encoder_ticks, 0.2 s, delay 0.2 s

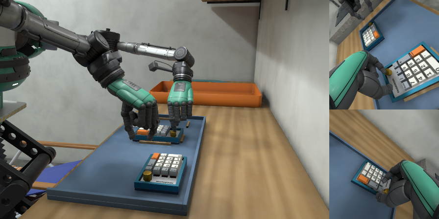R joints 122 59 -124 129 -127 71 -86, 471 -197 115, 0 0 -100, 97 -26 0, 15, tips 15 26 125, 15 68 126, 7 44 74, -10 40 66, -21 40 59. L joints 88 19 -89 56 116 -71 -74, 570 23 63, 2 5 -100, 24 97 5, 17, tips 15 -24 124, 15 -67 124, 6 -43 74, -10 -40 66, -21 -39 60. Torso joints 234. Base. Camera 498 -824 347, 4 96 -27, 100 -5 -1
3440,2715,636,3512,604,2852,1066,15,15,26,125,15,68,126,7,44,74,-10,40,66,-21,40,59,3051,2260,1037,2685,3369,1240,1208,17,15,-24,124,15,-67,124,6,-43,74,-10,-40,66,-21,-39,60,234,0,0,2048

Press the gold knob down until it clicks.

3441,2717,636,3514,603,2852,1065,38,15,8,125,15,85,126,7,44,73,-10,40,66,-21,40,59,3070,2273,1015,2712,3376,1245,1228,47,15,-5,124,16,-99,124,6,-43,74,-10,-40,66,-21,-39,60,234,0,0,2048
